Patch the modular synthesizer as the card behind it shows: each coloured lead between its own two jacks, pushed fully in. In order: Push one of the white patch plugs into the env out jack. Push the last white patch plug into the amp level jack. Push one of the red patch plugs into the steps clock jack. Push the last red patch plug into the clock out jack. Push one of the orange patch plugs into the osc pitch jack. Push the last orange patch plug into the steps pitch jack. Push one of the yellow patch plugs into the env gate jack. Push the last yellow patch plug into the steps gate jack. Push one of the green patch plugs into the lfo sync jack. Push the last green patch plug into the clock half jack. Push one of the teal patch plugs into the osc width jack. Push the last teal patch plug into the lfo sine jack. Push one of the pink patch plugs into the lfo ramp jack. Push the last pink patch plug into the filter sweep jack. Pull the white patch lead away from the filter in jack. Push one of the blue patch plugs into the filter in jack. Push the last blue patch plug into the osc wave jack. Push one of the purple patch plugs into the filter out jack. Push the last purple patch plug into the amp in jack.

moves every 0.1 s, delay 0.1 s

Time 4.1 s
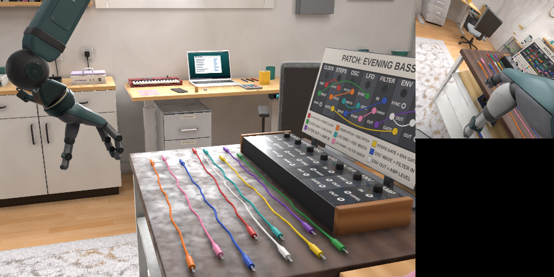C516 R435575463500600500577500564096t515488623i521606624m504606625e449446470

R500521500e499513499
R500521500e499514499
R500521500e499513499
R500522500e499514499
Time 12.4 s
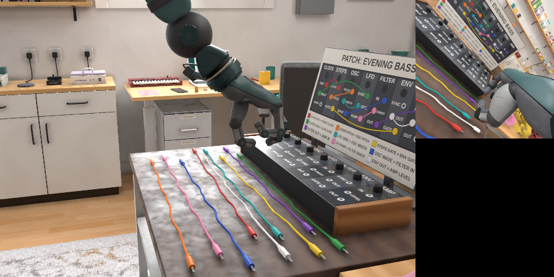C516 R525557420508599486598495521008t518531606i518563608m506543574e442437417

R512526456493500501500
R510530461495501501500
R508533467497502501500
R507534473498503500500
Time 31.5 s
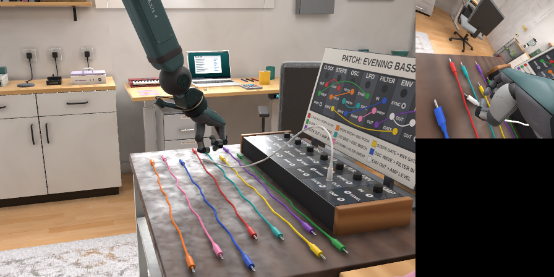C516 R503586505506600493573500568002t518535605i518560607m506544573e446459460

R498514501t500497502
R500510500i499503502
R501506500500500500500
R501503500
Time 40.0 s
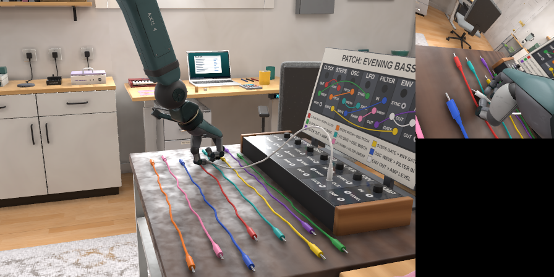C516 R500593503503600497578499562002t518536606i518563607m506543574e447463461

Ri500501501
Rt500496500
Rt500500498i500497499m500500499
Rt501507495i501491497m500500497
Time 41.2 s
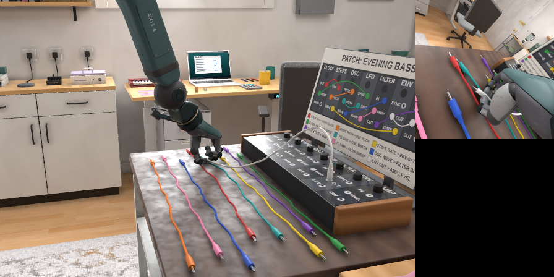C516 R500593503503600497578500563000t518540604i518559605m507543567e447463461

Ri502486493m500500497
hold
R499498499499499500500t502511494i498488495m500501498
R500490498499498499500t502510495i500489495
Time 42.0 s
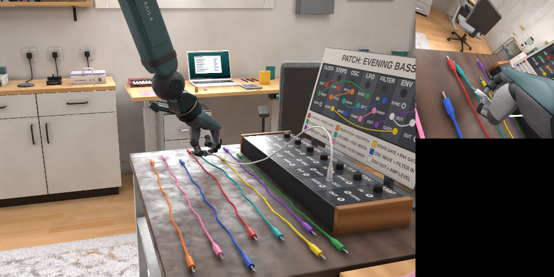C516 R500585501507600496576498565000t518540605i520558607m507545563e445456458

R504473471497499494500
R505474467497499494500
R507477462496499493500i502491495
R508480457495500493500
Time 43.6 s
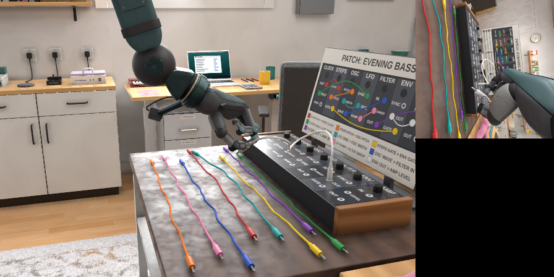C516 R522559430548579462572489568000t518540605i519558608m507545562e444439424

R548490485487495492500
R551489495487494492500
R552490501488493492500
R552492505488493493500
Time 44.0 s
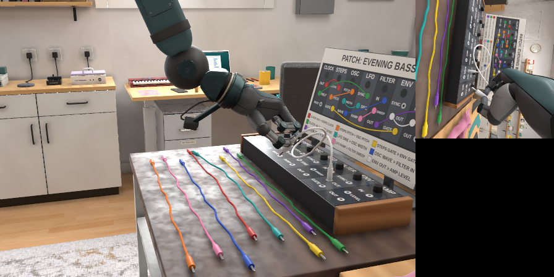C516 R542554423560564452566494575000t518540605i519558608m507545562e450445421

R552497508488493493500
R551503509487493492500
R540519508488493493500
R525535507490495494500
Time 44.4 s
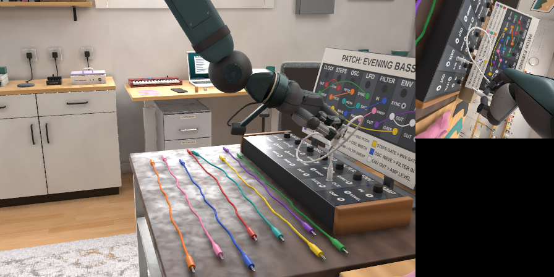C516 R564552425571548448558502581000t518540605i519558608m507545562e457455422

R512540505493496495500
R505535504496498497500
R501525503
R499516503
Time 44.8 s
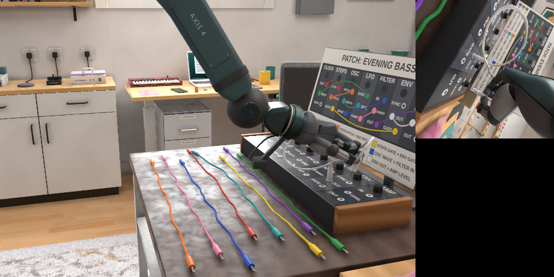C516 R572565426576538448554507584000t518540605i519558608m507545562e465471424

R499510502
hold
R500503500500500500500
hold
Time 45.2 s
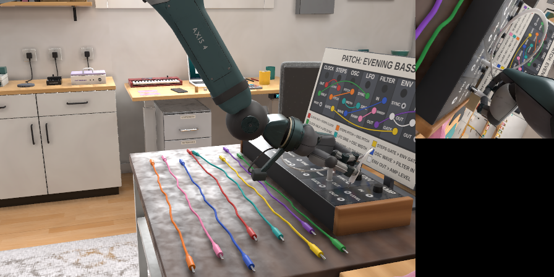C516 R572569426577537448554507584000t518540605i519558608m507545562e466474424

hold
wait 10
R500503498499500499500
R500505497
R501506497499500499500
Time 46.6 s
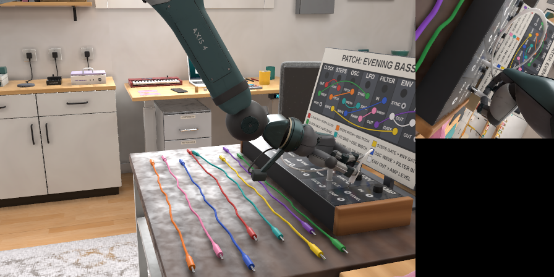C516 R572570426577537448554507584000t518540605i519558608m507545562e466474424

R501505499
R500505500
R500505500
R499504500
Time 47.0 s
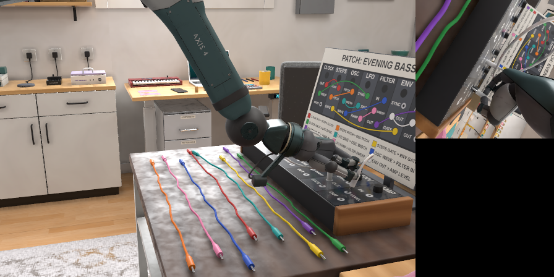C516 R572571426577536448554507584000t518540605i519558608m507545562e467476424

R497503500
R496503500503501501500
R495503501506502502500
R494503501507503503500
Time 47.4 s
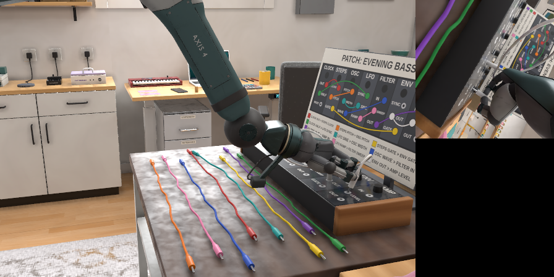C516 R571572426577537448554506584000t517540605i519558608m507545562e467476424

R495503501507503504500
R496503501505502503500
hold
hold
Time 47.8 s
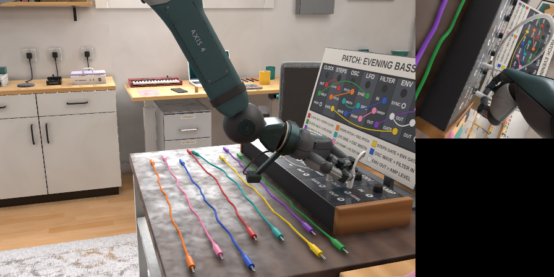C516 R569572426573545449557500582000t517539606i519558608m507545562e466474424

hold
hold
hold
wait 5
R499505500t502512493i502488493
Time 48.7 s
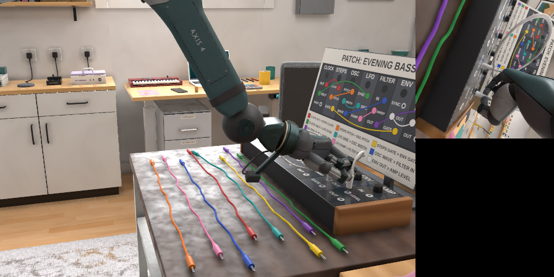C516 R569572426573545449557500582000t517539606i519559608m507545562e466474424

R498507500t503516490i503485490
R498509500i503484490
R499509500
R499507500
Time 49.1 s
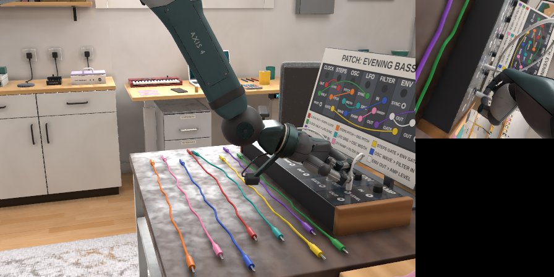C516 R569574426573545449557500582000t516540605i518559608m507545562e466475424

hold
R499504499t503511494i502488493m500500503
R498501498t502501498i500496497m500499506
Rt501494501i499502500m500497509
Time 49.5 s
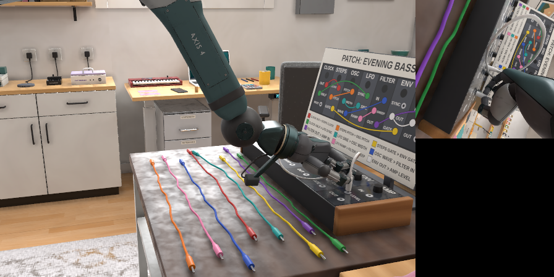C516 R569574426573545449557500582000t516540605i519559608m507545564e466475424

R499501499501500500500t501493502m500499508
R501498501501500497500t501493501i499503500m500500506
R501494502502500493500t500497501
R501493503502500491500t500499500
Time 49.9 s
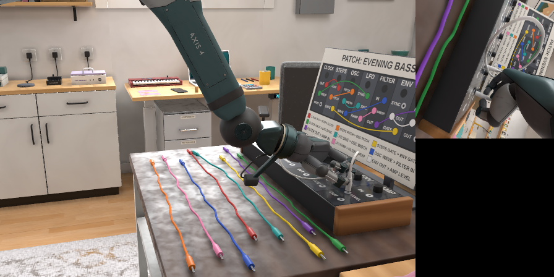C516 R569573426574544449557498582004t518533606i518561608m507543573e466475424

R501493503502500492500
R501496502501500495500
R500498501501500497500i500499500
hold
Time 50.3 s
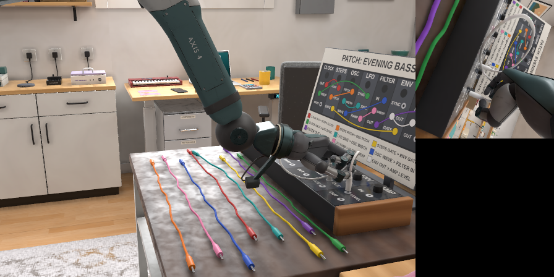C516 R569570427578538450557490582005t517533607i518562608m507543574e466476424

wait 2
Rt500505500i500495500
hold
Ri501495500
Ri501495500
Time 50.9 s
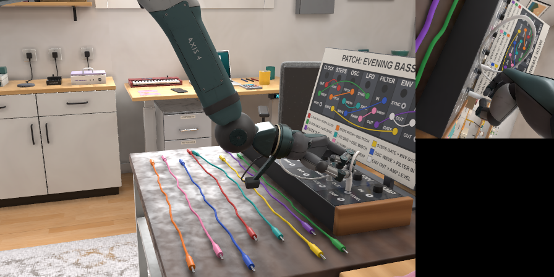C516 R569570427578537450557489582000t517536607i518558608m507543574e467476424

Ri501495500
Rt500496500i500495500
Rt500498499i500499499
Rt501503498i501497498m500500499
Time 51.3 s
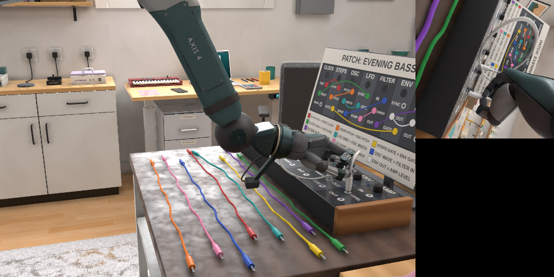C516 R569570427578537450557489582000t517536607i519553608m507543574e467476424

Rt501505498i501497498m500500498
Rt501505498
R500502500t500505498i500495498m500500498
R501505500t501506497i501495497m500500498
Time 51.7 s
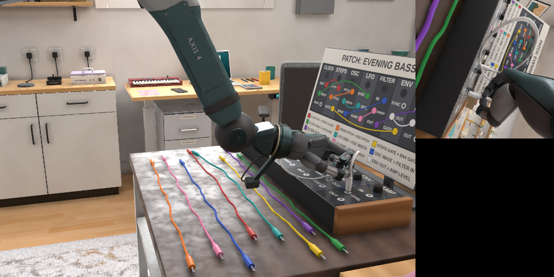C516 R569570427578537450557490582000t518536606i520552608m507543572e467476424

R500507500t501507497i501494497
R500509500i501493496m500500498
R500510500t502508496
R500512500t502509496i501492495
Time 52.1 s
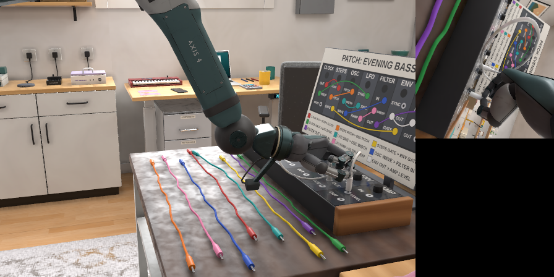C516 R569571427579537450557489582000t516536606i519553609m507543570e467477424

R500514500i502491494
R500515500t502510495i502490494
R500513499
R500514499t503511495i502489493m500501499
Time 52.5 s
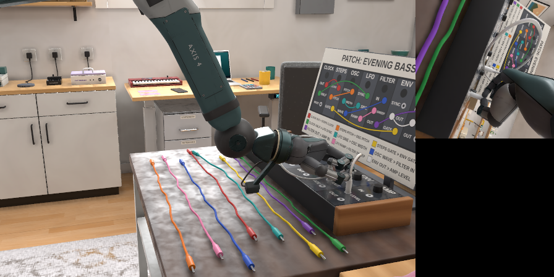C516 R569572428579537450557488582000t517536606i520554609m507543569e467479424

hold
Rt502512494i501488492m500500499
hold
Rt503513493i503487491m500500499
hold
R500511499t503512494i502488492
R499504499t502506497i501496496m500500502
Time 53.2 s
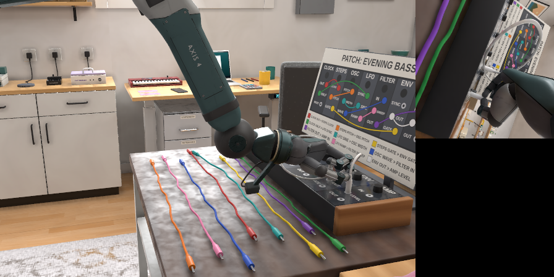C516 R569572428579537451557488582000t516537606i519554609m507544568e467479424

R499501498t502498500i500505498
R500501499t501495500i499508499
R500500499t502494501i499508500m500500502
R500499500t501495501i499507501m500500502
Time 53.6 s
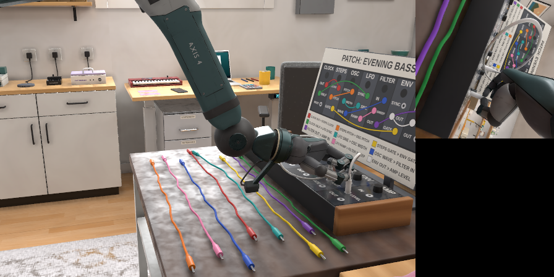C516 R569572427578538450557490582000t517536606i519557607m507544569e467477424

R500498500t500498500i499505500m499500504
R500497500i499503500
R500498500t500501500
R500499500i499500500m500500501
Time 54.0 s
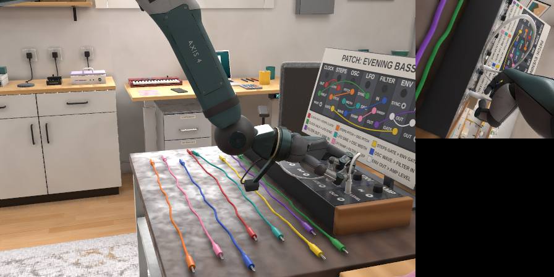C516 R569571427578537450557490582008t518532606i518564608m506544573e467477424

Ri500499500
Ri500498500
Ri500498500
R499497500i500498500
R498490501i500498500
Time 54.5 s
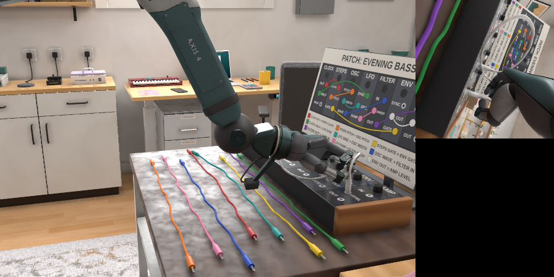C516 R569570427578537450557490582006t518532606i518564608m506544574e467476424

R494481504501500501500t500500499i500498499
R488476508503500503500t500504498i501495498m500500498
R480474512506500505500t500501499i500498499m500500501
R473476515509500507500t500504498i501496498m500500498
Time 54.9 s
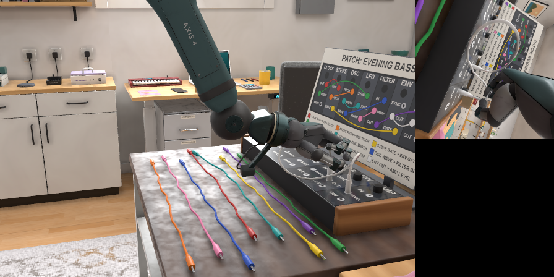C516 R566563429578540451557489582004t518533606i518561607m506544573e464468425

R471482514511501510500t500498501i500502501m500500501
R473490508512504512500m500500501
R476497500513506513500
R479502495514508513500
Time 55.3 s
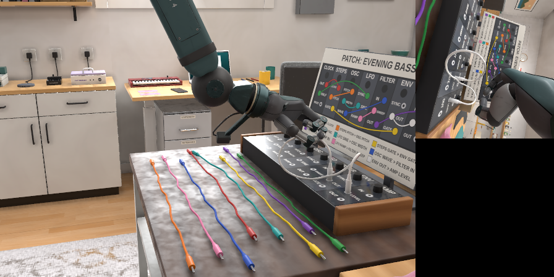C516 R554556434571556457560485579003t518534605i518561607m506543573e456454426

R482505493513509513500
R484507491512509513500
R485507489512510512500
R486509487512511512500
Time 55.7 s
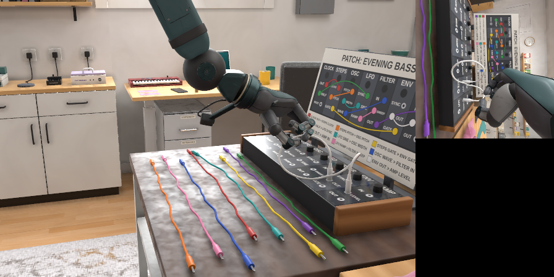C516 R546557432554575462572483568005t518533606i518562608m506543574e452447424

R486510487512512511500
R487511486511512511500
R487511486510512511500
R487511485510513511500
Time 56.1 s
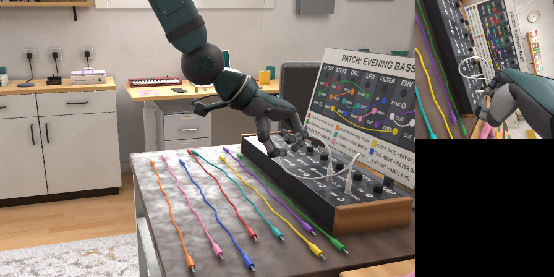C516 R539562427534589469584486552005t518533606i518562608m506543574e450445421

R485513484510514511500
R484515483510514510500
R482519481509514509500
R478525479507513508500
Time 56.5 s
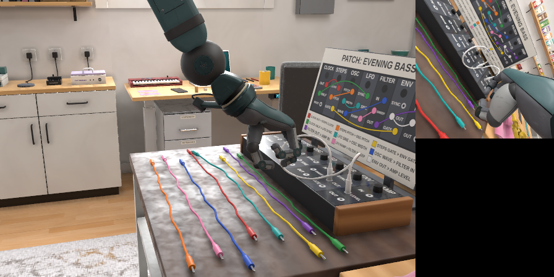C516 R532567421515596478594494533005t518533606i518562608m506543574e450445418

R477527479505511506500
R480525482503507503500
R486519487501504501500
R490514491
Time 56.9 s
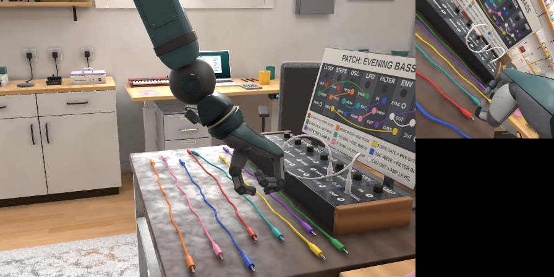C516 R523577413503599484598500518005t518533606i518562608m506543574e453448414

R495509494
R497505497500500500500
R499503498
R499502499500500500500
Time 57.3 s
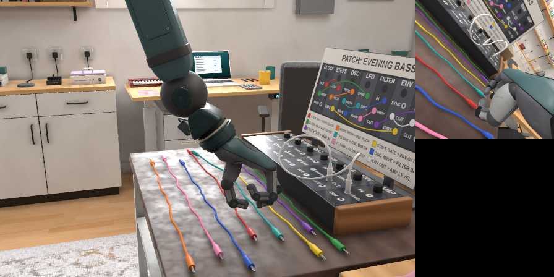C516 R520581411503599484599500516005t518533606i518562608m506543574e454450413

hold
R500501500
hold
R500502503
R498505508500498500500
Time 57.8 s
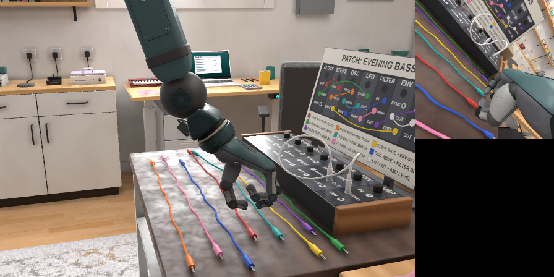C516 R520581410503599484599500516005t518533606i518562608m506543574e454450413

R496509515500497500500
R495513521500495500500
R495516523500495500500
R495518521500495500500
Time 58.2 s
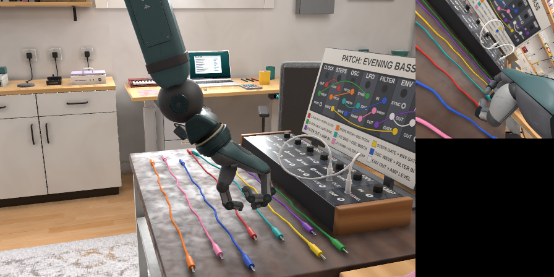C516 R518585417504599484598500521005t518533606i518562608m506543574e455452415

R497518516500496500500
R499517509
R499514503
R500509501
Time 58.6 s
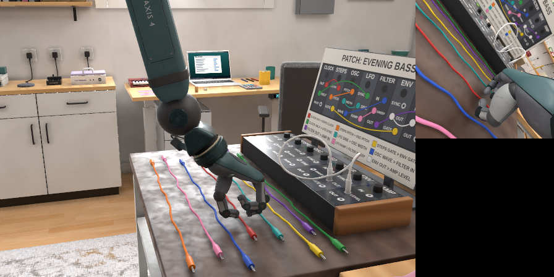C516 R517592422504599484597500525005t518533606i518562608m506543574e459457419

R501505500
hold
R500502500
Rt500504501i500496501
hold
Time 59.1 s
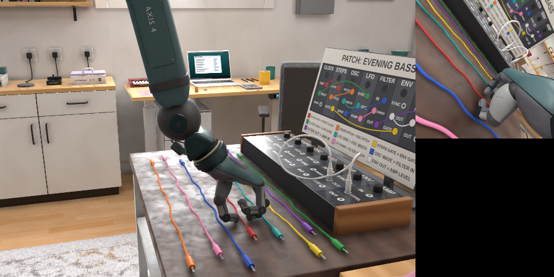C516 R517593422504599484597500525004t518533606i518561607m506543574e460459419

Rt500504500i500496500
Ri501495500
Ri501495500
Rt499501500
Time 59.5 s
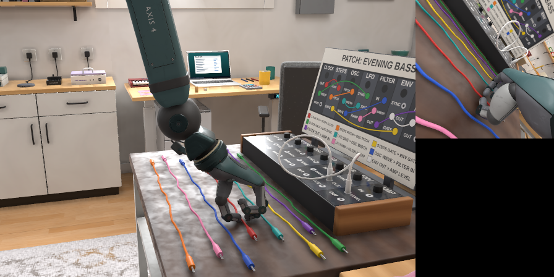C516 R517593422504599484597500525000t518537606i519557608m506543574e460459419

Rt499502500i500496500
Rt500502500i500496500
Rt500504500i500496500
Rt500504500i500496499
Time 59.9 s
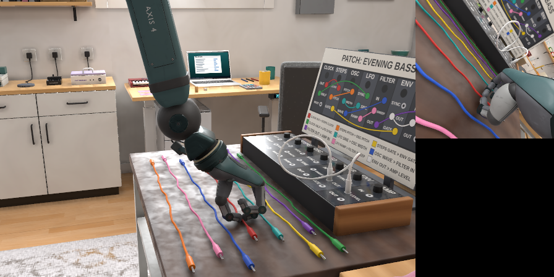C516 R517593423504599484597500525000t517538607i519553608m506543574e460459419

Rt500502499i500498499
Rt501505497i501495497m500500499
Rt501510494i502490494m500500497
Rt502514491i503487491
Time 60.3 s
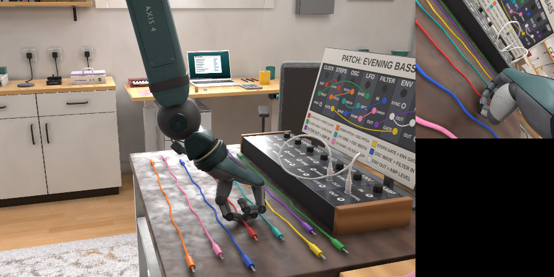C516 R517593423504599484597500525000t517539607i519552608m506543574e460459419

R500499496m500500497
R501496492499500500500m500500497
R504496485498500499500m500500497
R506498479496499499500t501510494i502490494m500500497
